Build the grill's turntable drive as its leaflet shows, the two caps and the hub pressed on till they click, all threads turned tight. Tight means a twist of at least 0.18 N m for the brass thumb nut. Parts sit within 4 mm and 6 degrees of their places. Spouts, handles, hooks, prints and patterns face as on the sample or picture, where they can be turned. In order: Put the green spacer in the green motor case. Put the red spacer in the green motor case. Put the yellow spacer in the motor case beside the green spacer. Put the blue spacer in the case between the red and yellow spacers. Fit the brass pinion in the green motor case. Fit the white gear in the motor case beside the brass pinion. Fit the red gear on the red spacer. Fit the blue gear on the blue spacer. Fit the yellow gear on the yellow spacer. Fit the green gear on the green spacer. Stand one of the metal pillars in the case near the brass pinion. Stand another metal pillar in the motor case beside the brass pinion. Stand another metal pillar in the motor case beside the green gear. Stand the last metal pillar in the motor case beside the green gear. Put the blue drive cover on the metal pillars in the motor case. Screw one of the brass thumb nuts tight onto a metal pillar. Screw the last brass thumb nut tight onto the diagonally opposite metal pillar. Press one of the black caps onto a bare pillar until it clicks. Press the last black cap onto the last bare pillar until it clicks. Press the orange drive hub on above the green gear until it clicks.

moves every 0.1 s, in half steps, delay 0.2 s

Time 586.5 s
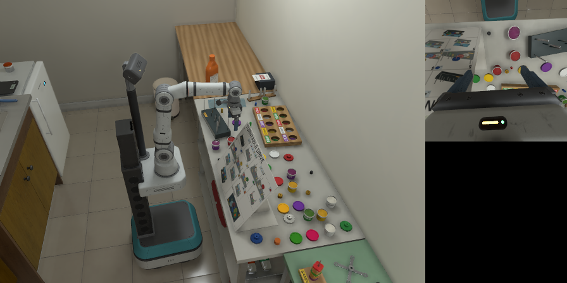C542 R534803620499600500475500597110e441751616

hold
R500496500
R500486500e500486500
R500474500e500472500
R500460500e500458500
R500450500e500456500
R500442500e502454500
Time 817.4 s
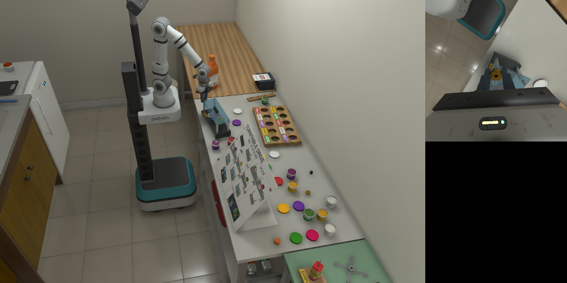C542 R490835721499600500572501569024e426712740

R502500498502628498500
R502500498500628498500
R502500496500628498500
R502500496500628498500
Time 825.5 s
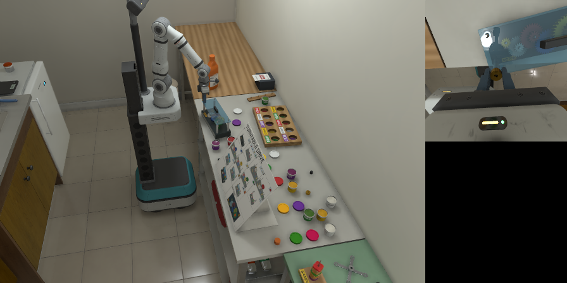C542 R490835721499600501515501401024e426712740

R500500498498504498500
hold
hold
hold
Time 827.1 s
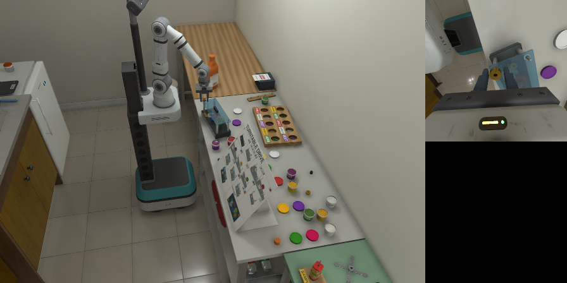C542 R490835721500600500599500516033e425712740

R500500500498372502500
R500500500498372500500
R500500500500372500500
R500498500500372500500
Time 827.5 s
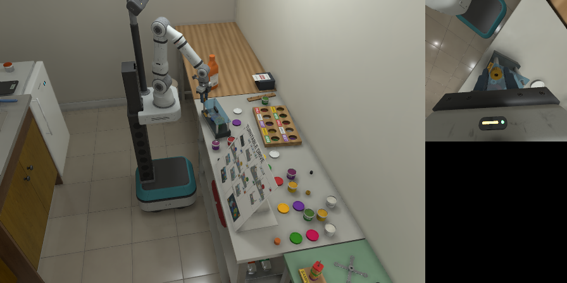C542 R490835721500600500550500587033e425712740

R500498500498372500500
R500500500498370500500
R500500500498372500500
R500500500498372500500
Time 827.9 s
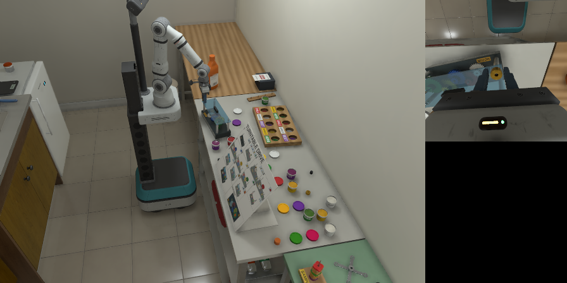C542 R490835721500600500465500594033e425712740

R500500500498372500500
R500500500498372500500
R500500500500372500500
R500498500500372500500
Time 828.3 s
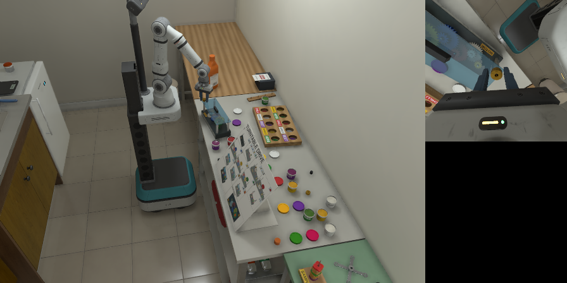C542 R490835721500600500405500532033e425712740

R500498500498372500500
R500500500498374500500
R500500500498390500500
R500500498500414500500
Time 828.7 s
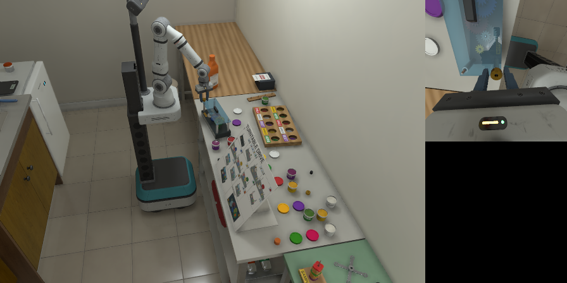C542 R490835721500600500415500447033e425712740

R500500500500450500500
R500500500
hold
hold
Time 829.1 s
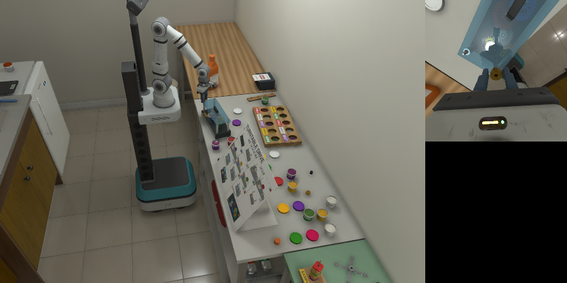C542 R490835721500600500452500412033e425712740

hold
R500500500500528500487
R500500500500558500500
R500500500500588500500
R500500500502606500500
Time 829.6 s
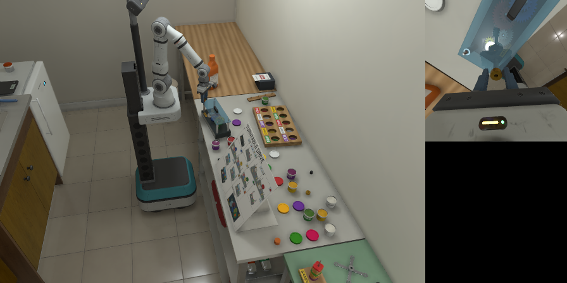C542 R490835721500600500447500415032e425712740

R500500500502616500500
R500500502502614500500
R500500502502590500500
R502500502502562498500
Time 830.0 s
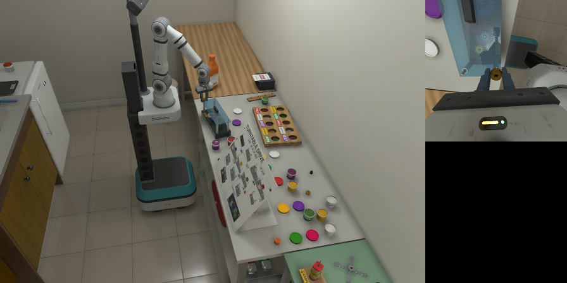C542 R490835721500600500405500468024e426712740

R502500502500544498500
R502500502502540498500
R502500502502538498500
R502500502502544498500
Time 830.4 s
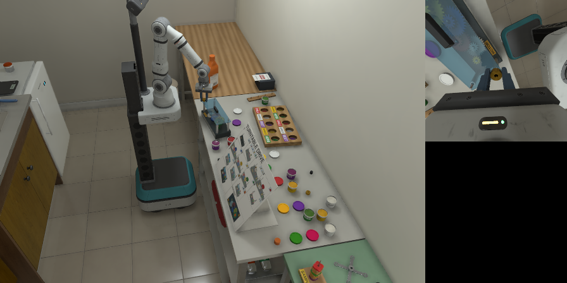C542 R490835721499600500401499517024e426712740

R502500502502570498500
R502500502502598498500
R502500502502614498500
R504500502502618498500
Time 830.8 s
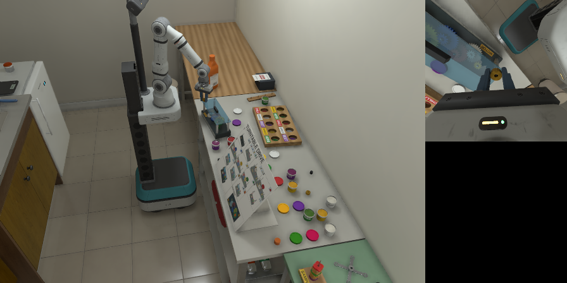C542 R490835721499600500413500549024e425712740

R504500500502620498500
R504500500502620498500
R504500500502620498500
R504500500502620498500
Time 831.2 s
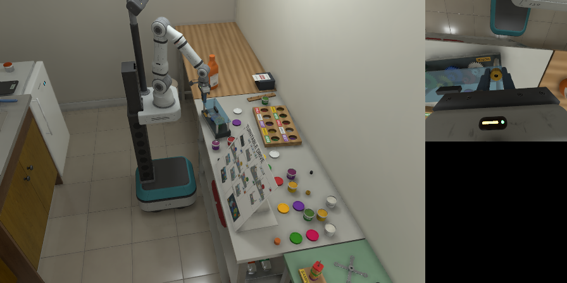C542 R490835721499600500475500597024e426712740

R504500498502620498500
R504500498500618498500
R504500498500618498500
R504500498500620496500
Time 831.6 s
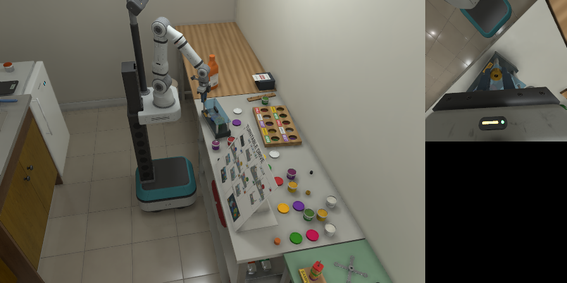C542 R490835721499600500554501584024e426712740

R504500498500620496500
R504500496500620498500
R502500496500620498500
R502500496500620498500
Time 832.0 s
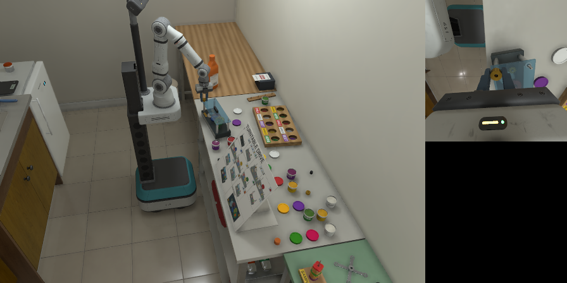C542 R490835722499600500598501518024e426712740

R502500496500620498500
R502500496500618498500
R500500496500618498500
R500500498500616498500
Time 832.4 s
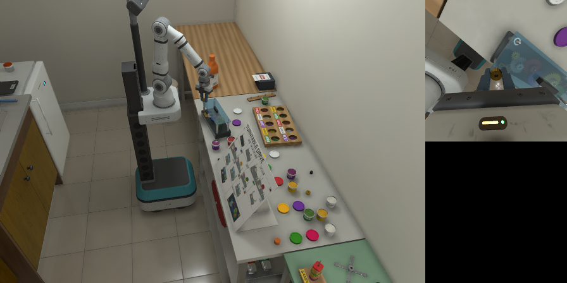C542 R490835721499600500580501440024e426712740

R500500498500602498500
R500500498500580498500
R500500498500546498500
R500500498500520498500
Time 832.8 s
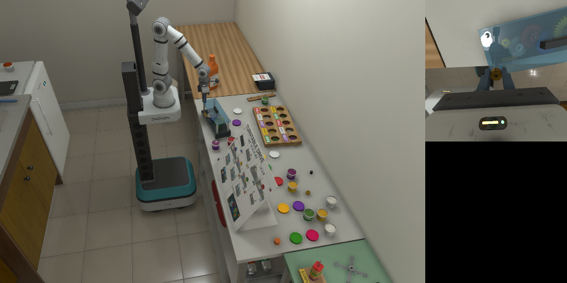C542 R490835721499600500516501401024e426712739

hold
hold
R500500498498468498510
R500500498498436498509
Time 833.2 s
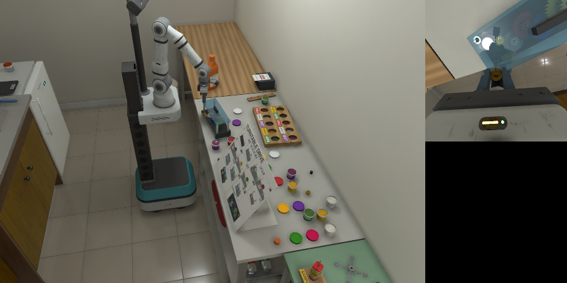C542 R490835721499600500494500400024e426712739

R500500500498402498500
R500498500500384500500
R500498500500374500500
R500500500500372500500
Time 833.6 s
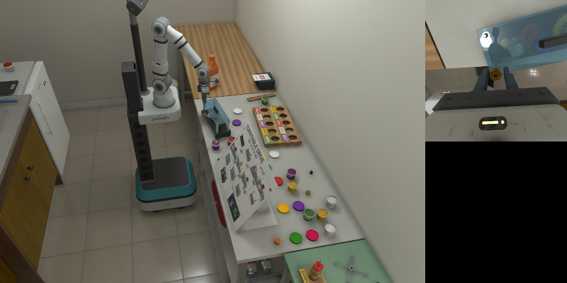C542 R490835721500600500531500405033e426712740

R500500500498370500500
R500500500498370500500
R500500500500370500500
R500500500500372500500
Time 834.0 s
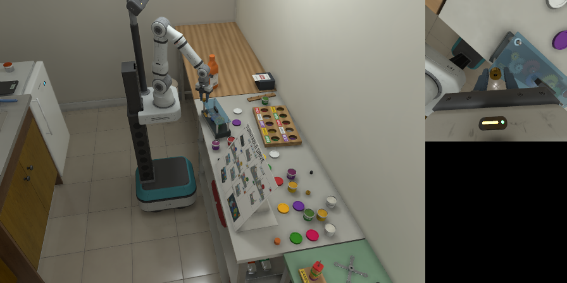C542 R490835721500600500593500463033e426712740

R500500500498372500500
R500498500498370500500
R498498500498370500500
R500500500500370500500
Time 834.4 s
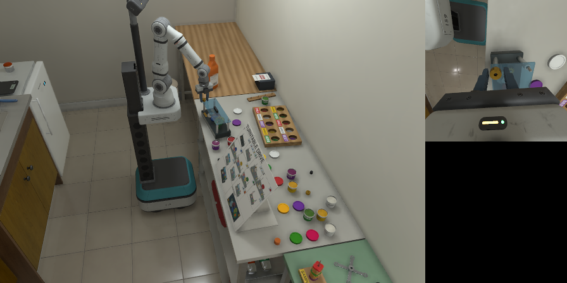C542 R490835721500600500587500549033e426712740

R500500500498370500500
R500500500498372500500
R500498500498372500500
R500500500498372502500
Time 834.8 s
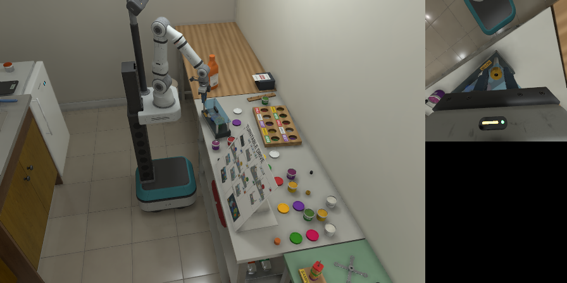C542 R490835721500600500516500599033e425712740

R500500500498370500500
R500500500500370500500
R500498500500370500500
R500500500498370500500
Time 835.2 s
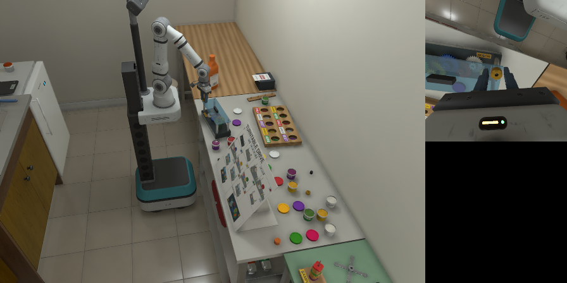C542 R490835721500600500434500575033e425712740

R500500500498370500500
R500500500498374500500
R500498500500392500500
R500500500500414500500
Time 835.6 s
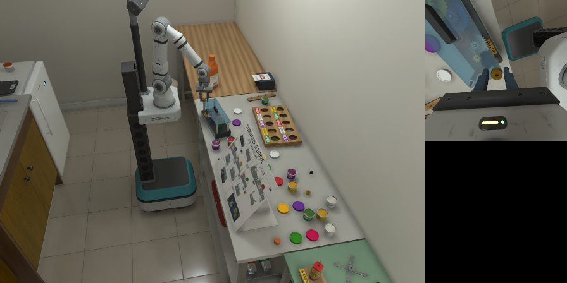C542 R490835721500600500400500495033e425712740

R500500500500450500500
hold
hold
R500500500500500500500
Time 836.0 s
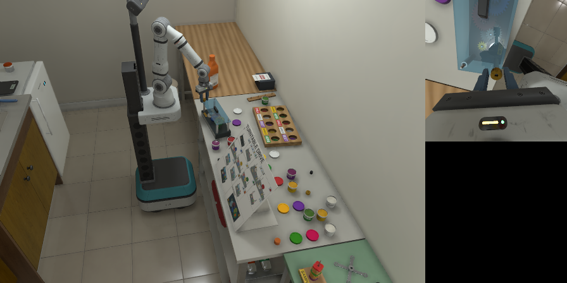C542 R490835721500600500421500439033e425712740

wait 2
R500498500500528500487
R500498500500558500500
R500500500500588500500
R500500500500606500500
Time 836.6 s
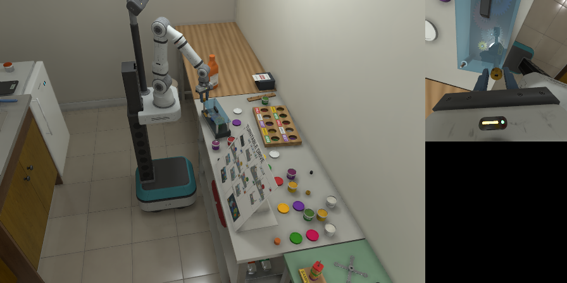C542 R490835721500600500418500442033e425712740

R502500500502618500500
R502500500502620498500
R502500500502620500500
R502500500502620500500
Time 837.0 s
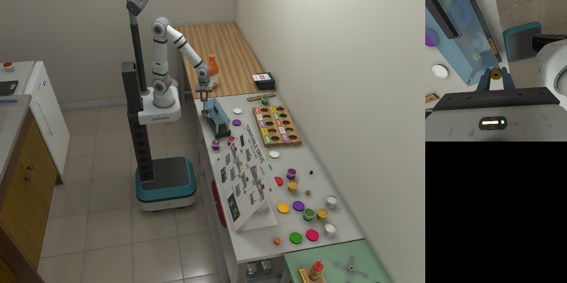C542 R490835721500600500400500507024e425712740

R502500500502620498500
R502500500502618498500
R502500500502618498500
R502500500502620498500
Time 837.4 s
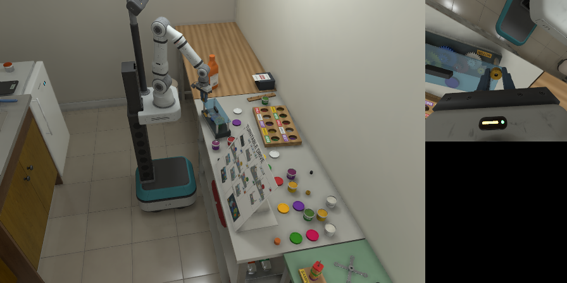C542 R490835721500600500438500578024e425712740

R502500500502620498500
R502500500502620498500
R502500500502620498500
R502500498502620498500
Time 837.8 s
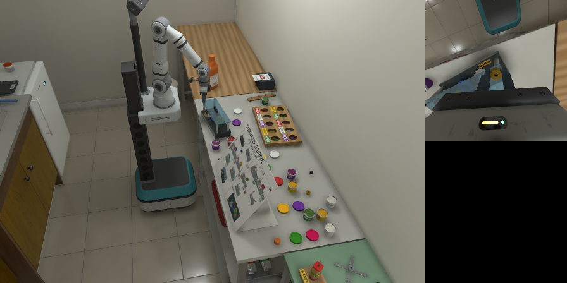C542 R490835721499600500515501599024e425712740

R502500498502620498500
R502500498502620498500
R502502498502620496500
R502502498502614496500
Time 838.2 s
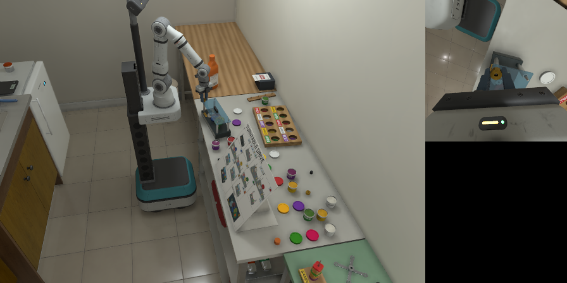C542 R490835721499600500583501556024e426712740

R502500498500588496500
R502500498500560498500
R502500498500544498500
R502500498500540498500
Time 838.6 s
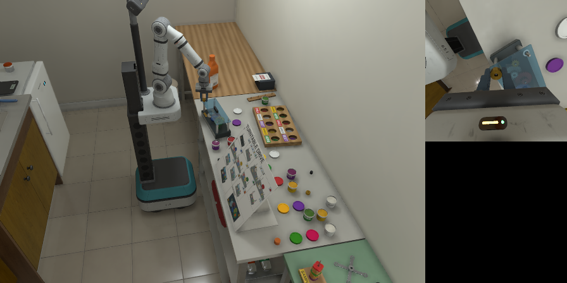C542 R490835721499600500599501485024e426712740

R502500498500540498500
R502500498500544498500
R502500498500570498500
R502502498500598498500
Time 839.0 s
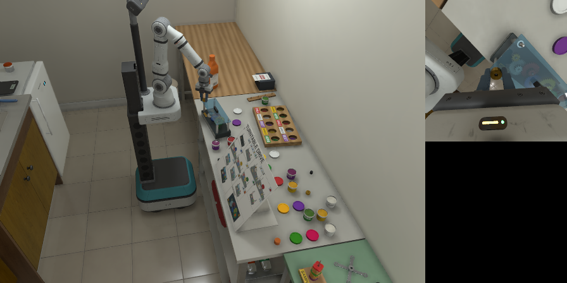C542 R490835721499600500590501457024e426712740

R502502498500616498500
R502502498500616498500
R502502498500600498500
R502500498500580498500
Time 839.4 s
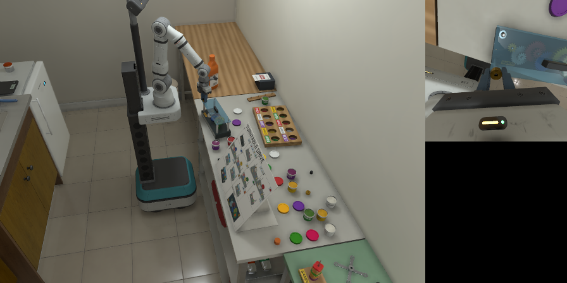C542 R490835721499600500550501413024e426712739

R502500498500548498500
hold
hold
hold
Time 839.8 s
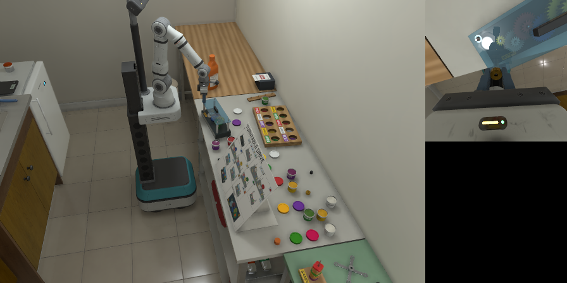C542 R490835721499600500496500400024e426712740

R502500498500470498510
R502500498500438498509
R502500498498406498500
R500500500498388498500
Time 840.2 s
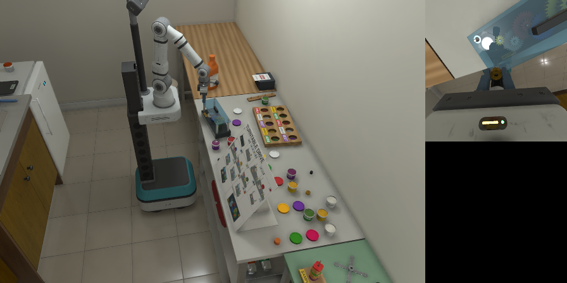C542 R490835721499600500500500400024e426712740

R498500502500378500500
R498500500500378500500
R500500500500378500500
R500500500498376500500
